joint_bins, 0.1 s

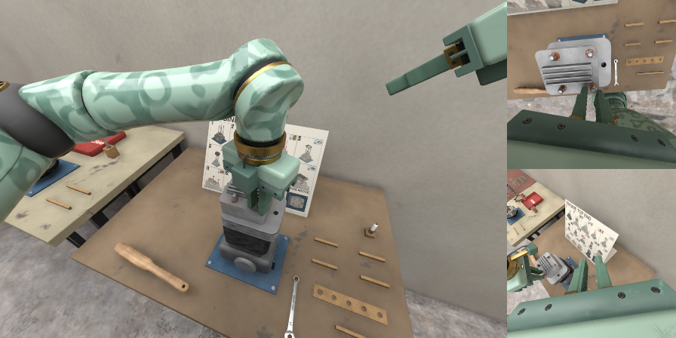R joints 129 67 -80 118 -104 87 -4, 493 -232 471, 59 40 -70, 57 -82 1, 15. L joints 109 12 -82 105 -120 120 16, 400 -8 287, 0 1 -100, -61 -79 0, 15. Torso joints 266. Base. Head 0 41. Camera 181 0 568, 75 0 -66, 0 -100 0

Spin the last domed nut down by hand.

128 128 128 128 128 128 128 35 127 129 129 128 128 130 134 35 128 128 128 128 128 128
